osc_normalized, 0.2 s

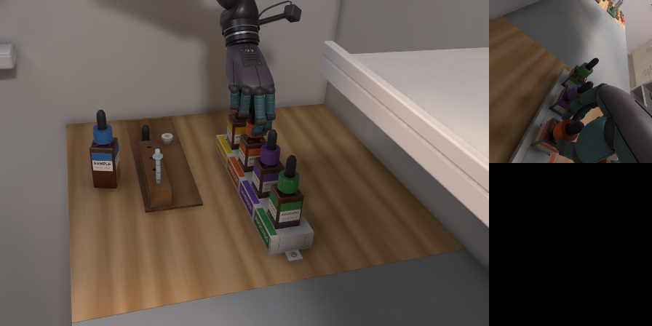R 589 -295 121, 1 -1 -100, -62 -79 0, 24, tips 15 26 124, 24 65 125, 6 66 125, -10 43 56, -22 42 51. Base. Camera -84 -709 534, 71 46 -53, 57 -82 7

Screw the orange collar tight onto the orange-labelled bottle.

[-0.001, -0.002, -0.002, -0.007, -0.001, -0.122, 0.77, 0.001, -0.096, 0.023, 0.007, 0.049, 0.012, 0.000, 0.021, 0.013, 0.000, 0.000, 0.000, 0.000, 0.000, 0.000, 0.000, 0.000, 0.000]
